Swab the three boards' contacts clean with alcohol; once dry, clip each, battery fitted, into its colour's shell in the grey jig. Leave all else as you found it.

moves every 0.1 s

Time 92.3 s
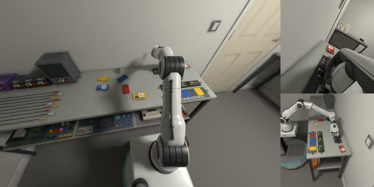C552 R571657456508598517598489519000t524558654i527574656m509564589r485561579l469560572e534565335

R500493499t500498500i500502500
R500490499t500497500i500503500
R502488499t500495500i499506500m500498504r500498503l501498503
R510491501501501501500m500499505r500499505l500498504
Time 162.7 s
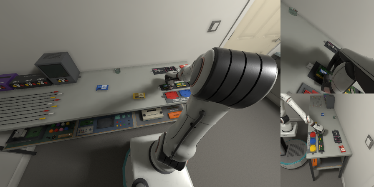C552 R562657395500600503484497599004t524548655i525586656m509562605r486557594l469555585e541533284

Rt500502500i501495500
R500500500t500503500i501495500
Rt500503500i501495500
Rt500499500i500495500
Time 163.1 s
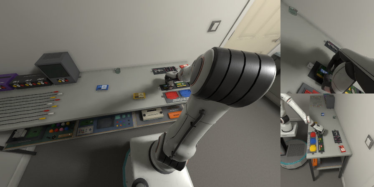C552 R562658396500600503484497599000t524550655i526580657m509562605r486557594l469555585e542533285

Ri499500500
R500500499t500502498i500498498m500500499r500500499l501500499
Rt501505498i501497498m500500496r500500496l501500496
Rt501507498i501494498m500499495
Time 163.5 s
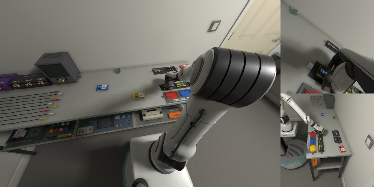C552 R562658395500600503484497599000t524550655i526579656m509562604r486557592l470556584e542533284

Rm500500495r500500496l501501496
R500498499i501494497m500500495r500500496l501501496
R500496499m500500496r500500496
R500492500m500500496r500501496l500501497
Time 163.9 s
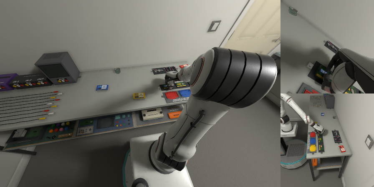C552 R562657395500600503484497599000t524550655i526579657m509562598r486557588l470557579e541533284

R500489500m500500496r500501496l500501497
R503487498m500500496r500501496l500501497
R508486494499500500500m500500496r500501496l500501497
R521488488499500501500
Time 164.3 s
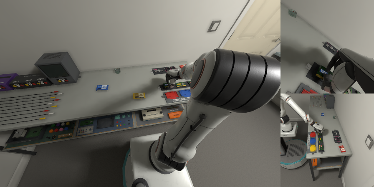C552 R563652394500600503484497599000t524550656i526579657m509562592r486558582l469558575e541532281

R538492480499500501500m500501497r499502498l500501498
R551496473498500502500
R554499470498500502500t501507496m500502499r499502499l500501499
R550503472498500502500
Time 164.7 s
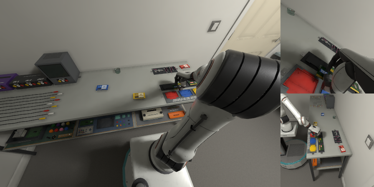C552 R579650386498600502484498599000t524550656i526579657m509563589r486560580l469559573e544532279

R544506475
R532508483498501500500
R517512491
R506510496
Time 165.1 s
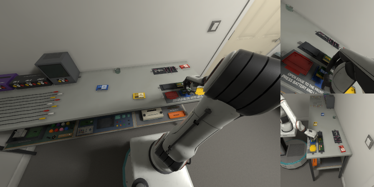C552 R595653377495600500485499599000t524550655i526579657m509564589r486560580l469560573e549534282

R501505499
hold
hold
hold
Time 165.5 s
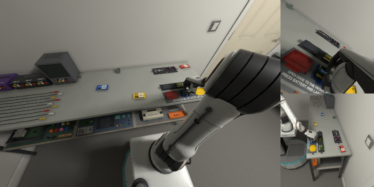C552 R596655376496600500485500599000t524550655i526579657m509564589r486560580l469560573e550534282

R500502499500499499500
R500504499500499498500
R500505500
R499504500
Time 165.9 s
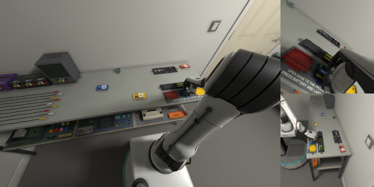C552 R597656376498600500484500599000t524550655i526579657m509564589r486560580l469560573e550534283

R499504500
R499503499
R500502499
R500501500
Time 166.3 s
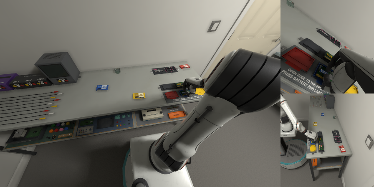C552 R596658376498600500484500599000t524550655i526579657m509564589r486560580l469560573e551534283

hold
hold
hold
Rt500503499i500497499
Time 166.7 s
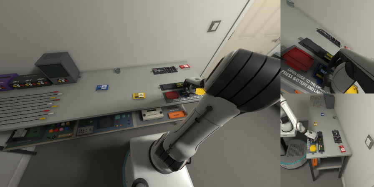C552 R597658376498600500484500599000t524550655i526579657m509564589r486560580l469560573e551534283

R499497499t500499500i500499500
R499491500i500501500
R497485502t500498500i500502500
R488481514t500497500i500504500m500500501r500500501l500500501
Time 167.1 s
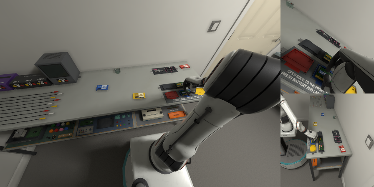C552 R596655377498600500484500599002t524549655i526580657m509564589r486560580l469560573e549534282

R478482527t500493500i499510500m500499507r500498506l500500504
R468488540i499510500m500497510r500498505l501497507
R462495546501500500500t500497500m500498511r501496506l502495506
R460498549502500499500i499502500m500500508r500499507l501497505
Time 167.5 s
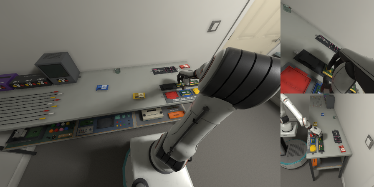C552 R584650392498600499484501599012t524542655i525590657m509561600r486557586l469556579e547534286

R460498549m499501505r500500506l501498504
R460499548r500501505l501500503
R459499549502500500500m500500502r500500503l501500502
R460499549503500500500l500501502
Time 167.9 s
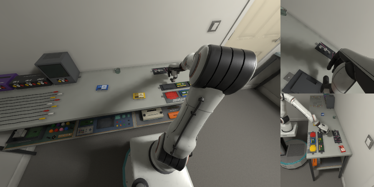C552 R567650414499600500484500599012t524542655i524591657m509562604r486557593l470555583e546537296

R461499548m500500501
R460499548
R461500547503500500500t500500499
R465502542
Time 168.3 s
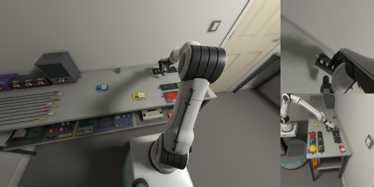C552 R550650434500600501484499599012t524543655i524591657m509562605r486557594l470556585e543543309

R472504535
R482507522502500500500
R492510510
R498507503
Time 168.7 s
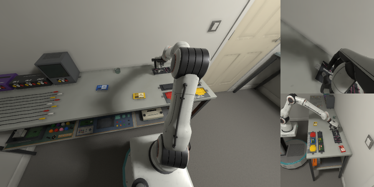C552 R542652445500600502484498599012t524543654i524591657m509562605r486557594l470556585e540548317

hold
hold
hold
hold
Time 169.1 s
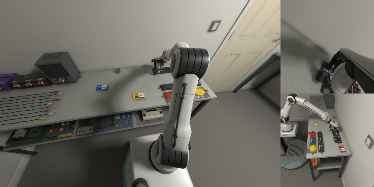C552 R541654445500600503484497599012t524543654i524591657m509562605r486557594l470556585e540548318

hold
R501499499
hold
hold
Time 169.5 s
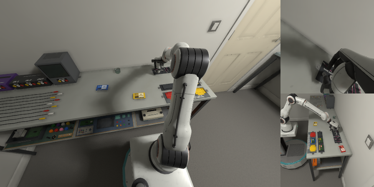C552 R542654445500600503484497599012t524543654i524591657m509562605r486557594l470556585e540548318

hold
R500504499
R500509499
R500510499
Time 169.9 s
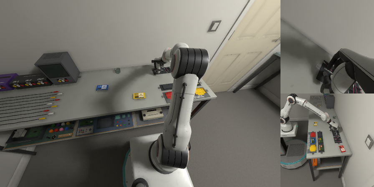C552 R542655445500600503484497599012t524543654i524591657m509562605r486557594l470556585e541549318

R500506499
R500503499
hold
hold
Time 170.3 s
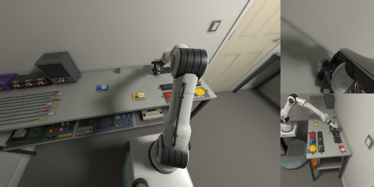C552 R542658445500600503484497599012t524543654i524591657m509562605r486557594l470556585e541549319

hold
Rt500505501i501494500
hold
Rt500504500i501494499
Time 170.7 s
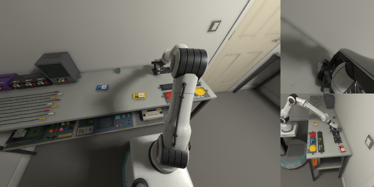C552 R542658445500600503484497599008t524545655i525588657m509562605r486557594l470556585e541549319

Rt500503500i500494500
Ri500495500
Rt500502500i500495500
Rt500499499i500499499
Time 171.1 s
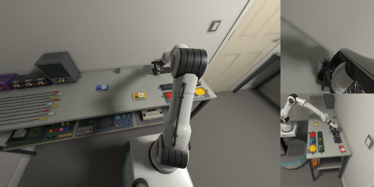C552 R542658445500600503484497599002t524548655i525582658m509561605r486557594l470556585e541549319

R500500499t501502498i501497498m500500499r500500499l501500499
Rt501504497i501495497m500500495r500500496l501500496
hold
Rt500505498m500500495r500500496l501501496
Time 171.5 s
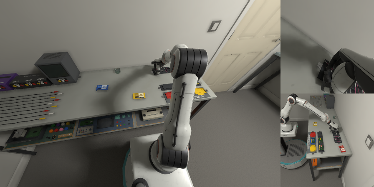C552 R542658445500600503484497599002t525548654i526582657m509562602r486557591l470556582e541549319

Rm500500496r500500496l501501496
Rm500500496r500500496
Rm500500496r500501496l500501497
Rm500500496r500501496l500501497
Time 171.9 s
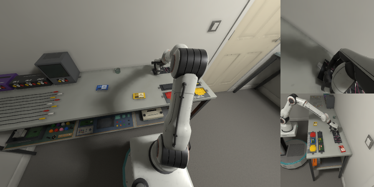C552 R542658445500600503484497599002t524548654i526582657m509562596r486557586l470557578e541549319

R500497499m500500496r500501496l500501497
R500493499m500500496r499501496l500501497
R502486497
R505480494m500502498r499502498l500501498
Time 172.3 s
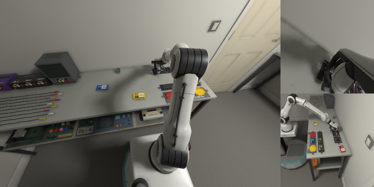C552 R542656445500600503484497599002t524548654i526582657m509562591r486558581l470558574e541548318

R512479487
R520483477
R529489467m500501499r500502499
R536495460
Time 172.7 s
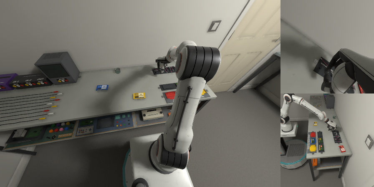C552 R550649436500600504484496599003t524548654i526582657m509564589r486560580l469559572e543543309

R541498454
R542499452
R544500450
R543500451
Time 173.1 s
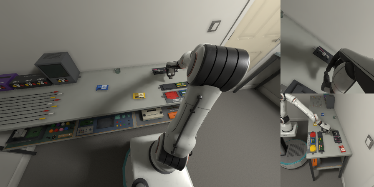C552 R568648416500600504484496599004t524548654i526582657m509564589r486561579l469559572e546537296

R544500449
R544500451
R545501450
R544501450
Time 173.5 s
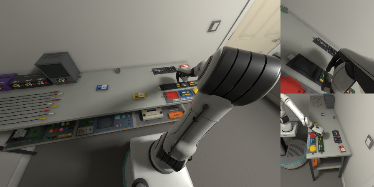C552 R587648395500600504484496599004t524548654i526582657m509564589r486561579l469559572e548534286

R541503453
R535507460
R525512471
R514515485
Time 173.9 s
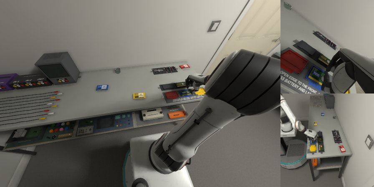C552 R601651378499600504484496599004t524548654i526581657m509564589r486561579l469559572e550534282

R505512495
R501506499
hold
hold
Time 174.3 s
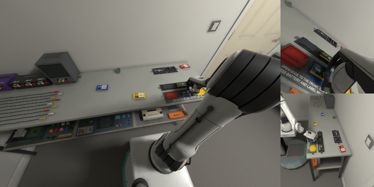C552 R603654377499600503484497599004t524548654i526582657m509564589r486561579l469559572e552534283

hold
hold
hold
hold
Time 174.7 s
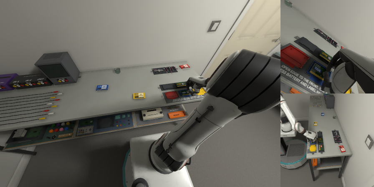C552 R603654377500600503484497599004t524548654i526582657m509564589r486561579l469559572e552534283

R499500500
hold
hold
hold
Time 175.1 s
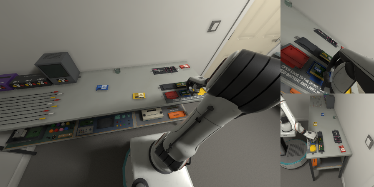C552 R602655377500600503484497599004t524548654i526582657m509564589r486561579l469559572e552534283

R500503500
R500506501
R500506501
R500504500
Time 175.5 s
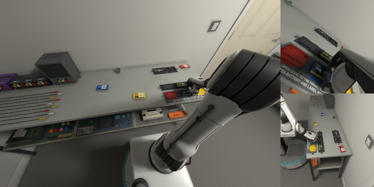C552 R602657377499600503484497599004t524548654i526582657m509564589r486561579l469559572e553535284

hold
R500501499
hold
hold
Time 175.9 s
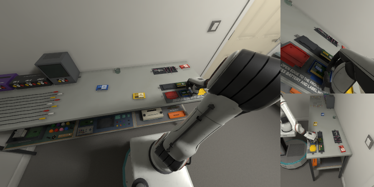C552 R603657377500600503484497599004t524548654i526582657m509564589r486561579l469559572e553535284

hold
R499499500t500502499i500497499
R499498500t500499500i500499500
R500496500i500501500
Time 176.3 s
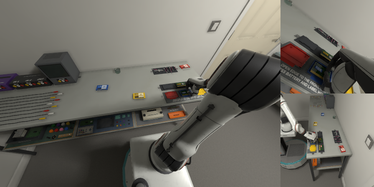C552 R603657377500600503484497599004t524548654i526581657m509564589r486561579l469559572e553535284

R500495499500500501500t500498500i500502500
R501495492499500505500t500497500i499505500m500499502r500499501l500499501
R503495487498500510500t500499500i499505500m500499507r500498506l500498505
R503497490499500508500m500497511r500498505l500498504
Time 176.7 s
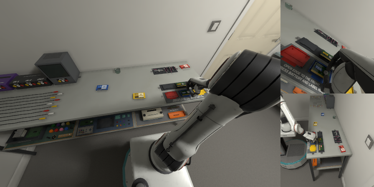C552 R603655375493600502484497599008t524545654i525586657m509563592r486559582l469558574e554535284

Rt500501500m500498511r500498509l501498508
R499499499m500500508l501500505
Rm500500503r500499506l501500504
R500500499m500501503l500500502
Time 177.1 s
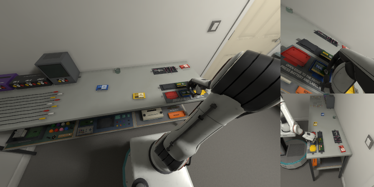C552 R603655373490599501484497599007t524546654i525588657m509562603r486557591l469557581e555535284

R500502496r500500503l500500502
R500504493l500500502
R500505495l501499502
R500505498
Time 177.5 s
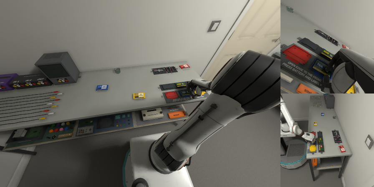C552 R603656372490599501484497599007t524546654i525588657m509562605r486557593l469556584e556535284

R500505500
R500507499
R499509499
R499511498
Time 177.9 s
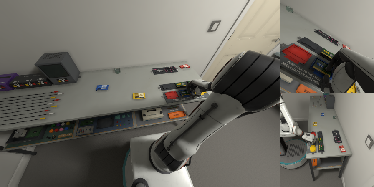C552 R603658372490599502484496599007t524546654i525586655m509562605r486557594l470555585e557536285

R499511498
Ri499501503
R499503497i499502504
R499496497i499502505
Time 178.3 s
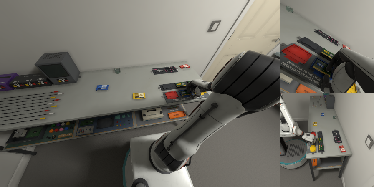C552 R603658372490599502484496599007t524546654i525586655m509562605r486557594l470555585e557536285

R499489499i499502505
R499484501
R499488501i500500499
Ri500499497
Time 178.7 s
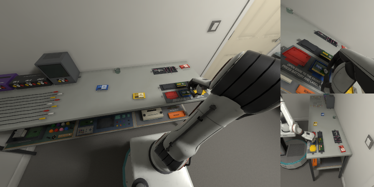C552 R603653372490599501484497599008t524546654i524588659m509562605r486557594l470555585e554535283

hold
Ri500499499
R499498500t500498500i500502500
R498494503
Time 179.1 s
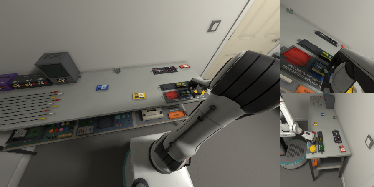C552 R603653372490599501484497599008t524546654i525587657m509562605r486557594l470555585e554535283

R497491507
R492491518500500498500
R487493531501500496500
R482496542501500495500
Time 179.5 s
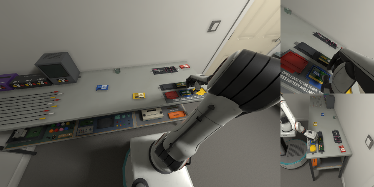C552 R601650378491600501484497599010t524544654i525589657m509562605r486557594l470555585e553535284

R480499547501500495500
R481502543501500496500
R485504534502500496500
R490507522
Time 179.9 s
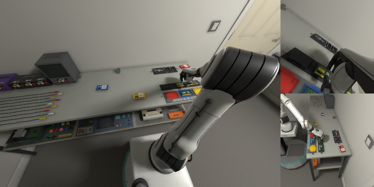C552 R593651398499600501484499599010t524544654i525589657m509562605r486557594l470555585e553537292

R495508509
R499506502502500499500
hold
hold
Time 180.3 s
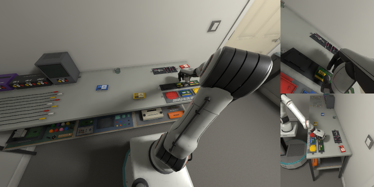C552 R592653401500600503483497599010t524544654i525589657m509562605r486557594l470555585e553537294

hold
R500505499t500504500i500497500
R500510499t500506500i500495500
R500510499i500495500
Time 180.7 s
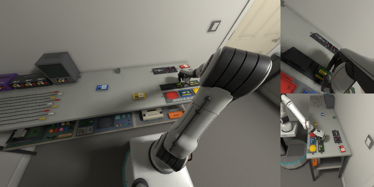C552 R592656401500600503483497599006t524547654i525587657m509562605r486557594l470555585e554538294

R500506500i501495500
R500503499t501502500i501495500
R499502499t500502500i500495500
Rt500503500i500495500
